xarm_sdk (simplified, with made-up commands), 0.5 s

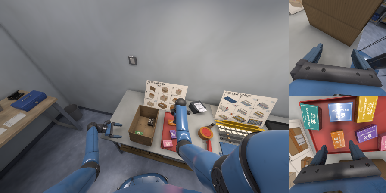R 534 -362 98, 0 0 -100, -95 31 0, 70. L 507 131 75, -3 -85 -53, -100 3 0, 94. Base. Camera 110 -13 881, 69 -12 -72, -17 -99 0
right.set_servo_cartesian([533.8, -362.5, 97.8, -179.9, 0.0, -107.9])
right.set_gripper_position(631)
left.set_servo_cartesian([507.4, 131.0, 75.0, -179.9, -57.9, -92.0])
left.set_gripper_position(846)
base.move(0.0, 0.0, 0.0)

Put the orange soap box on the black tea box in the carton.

right.set_servo_cartesian([534.9, -359.0, 31.4, -179.9, 0.0, -107.9])
left.set_servo_cartesian([507.2, 131.0, 75.1, -179.9, -57.9, -92.1])
base.move(0.1, -0.1, 0.0)
